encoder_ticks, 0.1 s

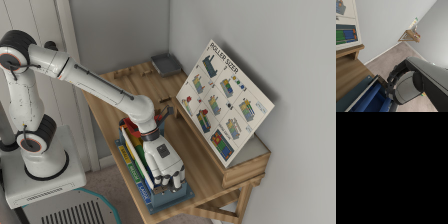R joints 28 -3 128 -58 44 69, 452 -300 121, 0 0 -100, 25 -97 0, 19, tips 23 47 176, 34 87 178, 9 88 177, -14 60 80, -31 59 72. Torso joints 454. Base. Camera 135 -995 1232, 29 65 -71, 92 -39 2
2363,2019,3499,1392,2550,2837,19,23,47,176,34,87,178,9,88,177,-14,60,80,-31,59,72,454,0,0,2048

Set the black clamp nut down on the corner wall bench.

2365,2017,3497,1395,2551,2829,5,22,59,172,32,80,176,9,81,175,-14,60,79,-30,59,72,454,0,0,2048
